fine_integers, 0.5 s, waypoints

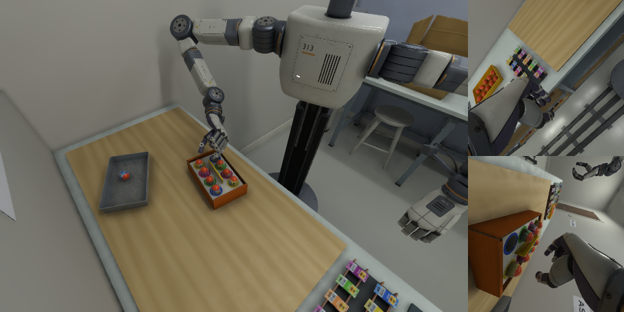R 459 -234 128, 89 -7 -45, 9 100 2, 25, tips 15 19 125, 15 75 125, 6 43 74, -10 40 66, -22 39 60. L 392 399 138, -27 16 -95, -82 48 31, 18, tips 15 -30 124, 21 -63 126, 4 -63 125, -13 -64 122, -28 -66 109. Base. Camera 897 130 688, -61 -35 -71, -52 86 2
45911,-23431,12773,1102,20380,-373,2500,1494,1912,12473,1473,7475,12526,614,4348,7413,-977,4049,6584,-2161,3905,5971,39163,39906,13841,14730,-25626,-4136,1799,1489,-3024,12408,2084,-6348,12555,403,-6298,12505,-1274,-6425,12183,-2769,-6568,10943,0,0,0

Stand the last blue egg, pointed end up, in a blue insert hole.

50976,-30648,13267,7462,21305,-3417,2497,1478,1875,12426,1466,7429,12521,632,4376,7419,-983,4019,6580,-2121,3925,5929,39157,39914,13843,14728,-25627,-4134,1810,1487,-3034,12407,2085,-6336,12552,404,-6246,12464,-1282,-6392,12148,-2766,-6574,10941,7,15,-2
